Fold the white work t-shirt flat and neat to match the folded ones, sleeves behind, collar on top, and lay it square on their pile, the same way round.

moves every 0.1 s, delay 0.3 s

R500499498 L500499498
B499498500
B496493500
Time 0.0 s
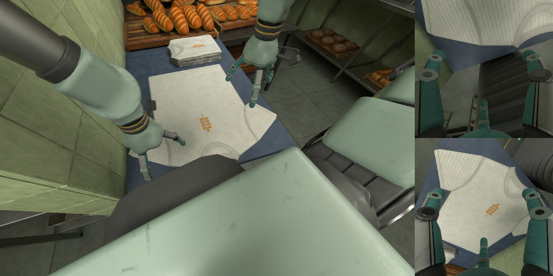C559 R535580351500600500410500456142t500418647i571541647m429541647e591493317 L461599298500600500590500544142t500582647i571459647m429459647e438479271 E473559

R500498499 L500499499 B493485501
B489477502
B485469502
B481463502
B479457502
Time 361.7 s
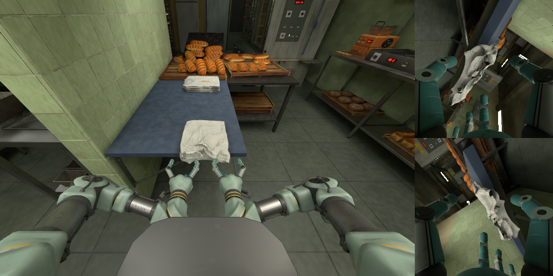C542 R521633349499519598414549490107t500439647i553531647m446531647e589606303 L473634349499520598413451509107t500561647i553469647m447469647e406605304 E500542

R500504501506500500500
L500501500503500500500
hold
hold
hold
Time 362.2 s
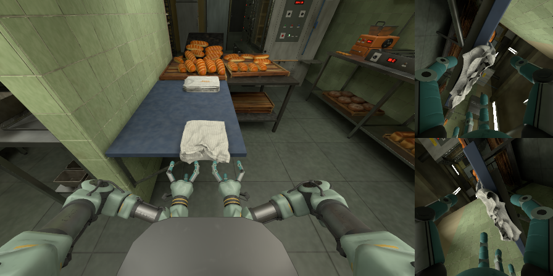C542 R521637350499505600414550497107t500439647i553531647m446531647e587610301 L473637350499505600413450502107t500561647i553469647m447469647e409609302 E500542

R500499500t500490500i509505500m492505500 L500499500t500509500i508496500m493495500
R499499501t500487500i511506500m489506500 L499499501t500513500i512494500m489493500
R499500503 L499500503
R499500504 L499500503
R500500505 L499500504
R500500505501500500500 L499499505501500500500
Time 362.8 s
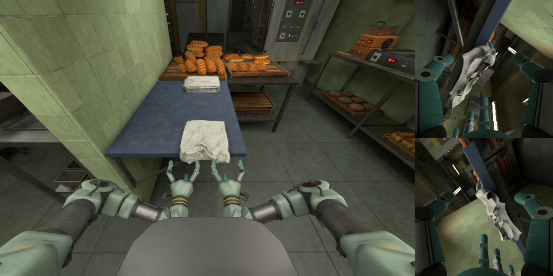C542 R521637351499505600414550497126t500429647i561536647m439536647e586610302 L472637351499505600413450502125t500571647i561465647m439465647e409609302 E500542

R500500506 L499499507
R499500507 L499500508
R499499509501500500500 L499500509
R499499510 L499500510501500500500
R500499511 L499499511
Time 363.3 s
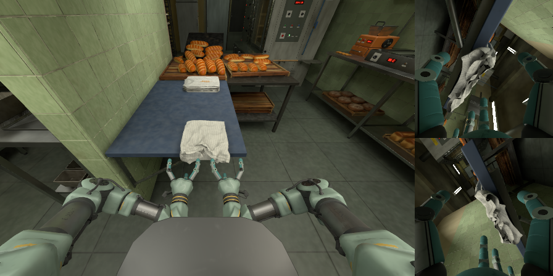C542 R521638353499504600414550497132t500426647i564537647m436537647e586609303 L472638353499504600413450501132t500574647i565463647m436463647e409608303 E500542

R500499512 L499499512
R500499513501500500500 L499499512e503490509
R499499513 L499499513501500500500
R500499514e495491509 L499499514
R500499514e495490509 L499498515
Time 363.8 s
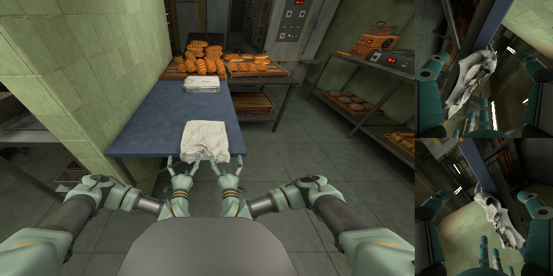C542 R521638360499503600414550498132t500426647i564537647m436537647e584607305 L471638359499503600413450501132t500574647i565463647m436463647e410605306 E500542

R500498514501500500500e495491509 L499499514
R500498514 L499498513
R500499513 L500499513
R500498512 L500498512501500500500
R500499511 L500498511
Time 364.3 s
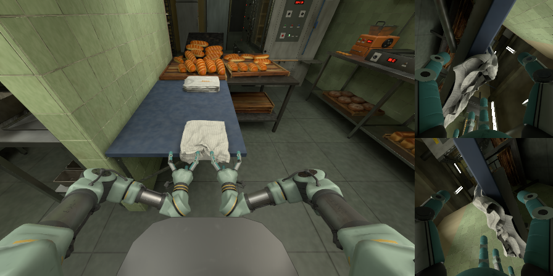C542 R521638366499502600414550499132t500426647i564537647m436537647e583603308 L471638366499502600413450500132t500574647i565463647m436463647e411601309 E500542

R500498509 L500498509
R500498506 L500498506
hold
hold
hold
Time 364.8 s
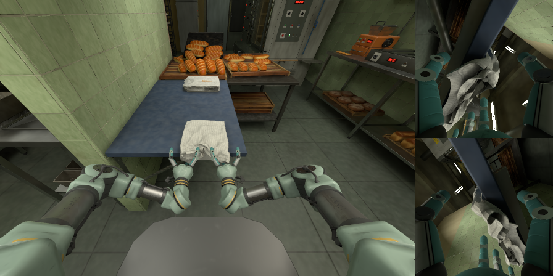C542 R521638372499502600414550499132t500426647i564537647m436537647e581601310 L471638371499501600413450500132t500574647i565463647m436463647e412599310 E500542

Rt500505500i497498500m503499500 Lt500495500i497501500m503502500
Rt500506500i496498500m503498500 Lt500494500
Rm503498500 Li497502500m503502500
Ri497498500m503498500 Li497502500m503502500
Rt500501500i497498500m503498500 Lt500499500i497502500m503502500
Rt500501500i497498500m503498500 Lt500499500i497501500m503502500
Rt500502500i496498500m503498500 Lt500498500i497501500m503502500
Rt500503500i496498500m503498500 Lt500497500i497502500m504502500
Rt500503500i496498500m503498500 Lt500497500i497502500m504502500
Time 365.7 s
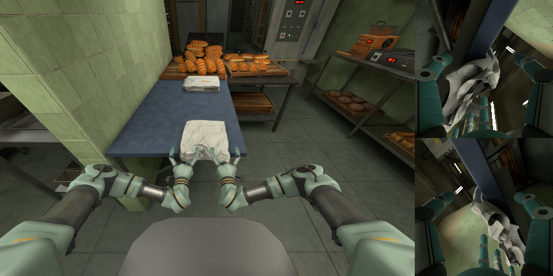C542 R521638372499502600414550499117t500433647i557533647m442533647e581601310 L471638372499501600413450500118t500567647i558466647m442467647e412599311 E500542

Rt500503500i496498500m503498500 Lt500497500i497502500m504502500
Rt500503500i496498500m503498500 Lt500497500i497502500m504502500
Rt500503500i496498500m504498500 Li497502500m504502500
Rt500503500i496498500 Lt500497500i497502500m504502500
Rt500503500i496497500m504498500 Lt500497500i497502500m504502500
Rt500503500i496497500m504498500 Lt500497500i497502500m504503500
Rt500503500i496497500 Lt500497500i496502500m504503500
Rt500504500i496498500m504498500 Lt500497500m504503500
Rt500504500i496498500m504498500 Lt500497500i496502500m504502500
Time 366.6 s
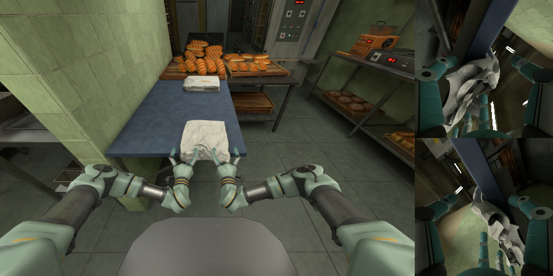C542 R521638372499502600414550499102t500439647i549529647m448530647e581601310 L471638372499501600413450500104t500561647i553470647m450471647e412599311 E500542

Rt500504500i496498500m504498500 Lt500496500i496502500m504502500
Rt500503500i496498500m504498500 Lt500496500m504502500
Rt500503500i496498500m504498500 Lt500496500i496502500m504502500
Rt500503500i496497500m504498500 Lt500497500i496502500m504503500
Rt500504500i496497500m504498500 Lt500497500i496502500m504503500
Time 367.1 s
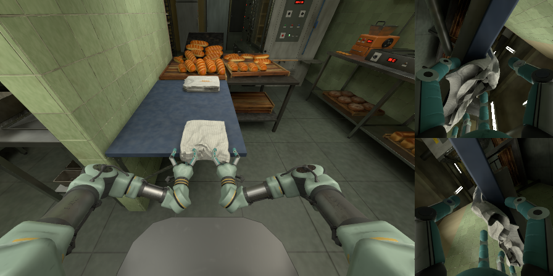C542 R521638372499502600414550499090t500444647i544525647m454527647e581601310 L471638372499501600413450500093t500557647i548473647m455474647e412599311 E500542

Rt500505500i496497500m504498500 Lt500496500i496502500m504503500
Rt500505500i495498500m504497500 Lt500496500i496502500m504502500
Rt500505500i495498500m504497500 Lt500495500i496503500m505502500
Rt500505500i495498500m504497500 Lt500495500i496503500m505502500
Rt500505500i495497500m505498500 Lt500495500i496503500m505503500
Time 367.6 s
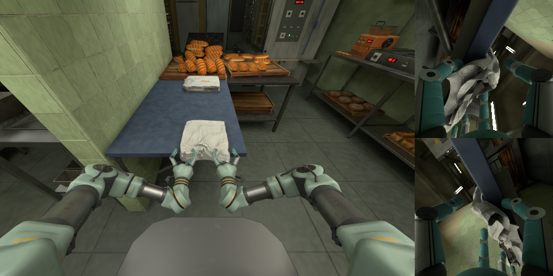C542 R521638372499502600414550499079t500450647i538522647m459524647e581601310 L471638372499501600413450500081t500551647i543475647m461478647e412599311 E500542

Rt500505500i495497500m505498500 Lt500495500i495503500m505503500
Rt500505500i495497500m505497500 Lt500495500i495502500m505503500
Rt500505500i495497500m505497500 Lt500495500i495502500m505503500
Rt500505500i495497500m505497500 Lt500495500i495503500m505503500
Rt500505500i495497500m505497500 Lt500495500i495503500m505503500
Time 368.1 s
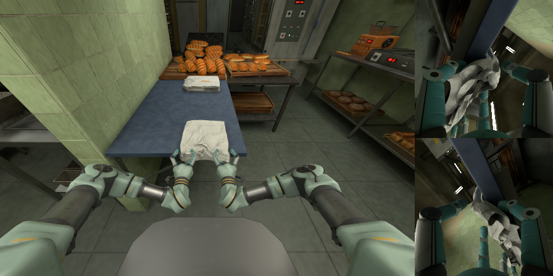C542 R521638372499502600414550499064t500457647i532519647m465521647e581601310 L471638372499501600413450500067t500544647i537479647m467481647e412599311 E500542

Rt500506500i495497500m505497500 Lt500494500i495503500m505503500
Rt500506500i495497500m505497500 Lt500494500i495503500m505503500
Rt500506500i495497500m505497500 Lt500494500i495503500m505503500
Rt500506500i495497500m505497500 Lt500494500i495503500m505503500
Rt500506500i495497500m505497500 Lt500494500i495503500m505503500
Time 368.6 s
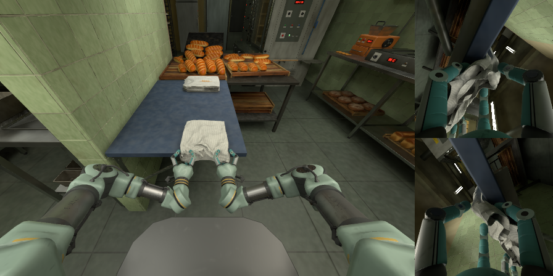C542 R521638372499502600414550499046t500466647i524514647m473516647e581601310 L471638372499501600413450500049t500535647i529483647m475485647e412599311 E500542

Rt500505500i495497500m505497500 Lt500494500i495503500m505503500
Rt500505500i495497500m505497500 Lt500494500i495503500m505503500
Rt500505500i495497500m505497500 Lt500494500i495503500m505503500
Rt500506500i495497500m505497500 Lt500494500i495503500m505503500
Rt500506500i495497500m505497500 Lt500494500i495503500m506503500
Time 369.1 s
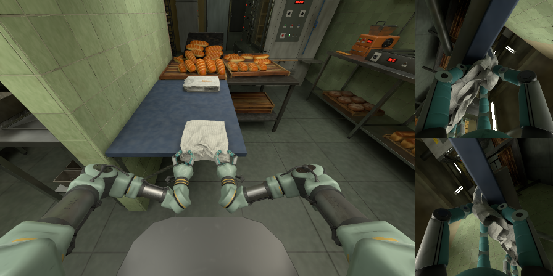C542 R521638372499502600414550499030t500475647i517510647m480512647e581601310 L471638372499501600413450500033t500526647i522487647m481489647e412599311 E500542

Rt500506500i495497500m505497500 Lt500494499i495503499m506503499
Rt500506499i495497499m505497499 Lt500494500i494503499m506504499
Rt500506499i494496499m506497499 Lt500495500i494503499m506504499
Rt500506500i494496499m506497499 Lt500495500m506503499
Ri494496499m506497499 Lt500494500i495503500m507503499
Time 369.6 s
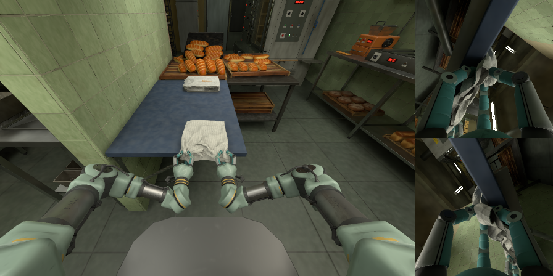C542 R521638372499502600414550499015t500483647i511507648m486508647e581601310 L471638372499501600413450500017t500517647i516491647m488493647e412599311 E500542

Rt500506500i497498499m507497499 Lt500494499i494503499m507504498
Rt500507499m507496499 Lt500493499i493504499m503502498
Rt500508499m508496499 Lt500497498i492505498
Rt500507497i490494495m509496496 Lt500492496i490506495m511506494
Rt500512494i482489491m515492491 L500498499t500487493i485509490m518510490
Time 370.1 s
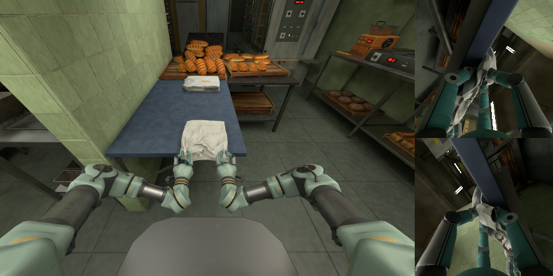C542 R521638372499502600414550499009t500487648i509506649m488506649e581601310 L471638372499501600413450500011t500513648i514492648m490494649e412599311 E500542

R500498499t500517490i476485485m521488485 Lt500483492i480512487m523513486
Ri476485484m522488485 Lt500484492
L500498499i481511488
R500498499i477486485 L500497499
hold
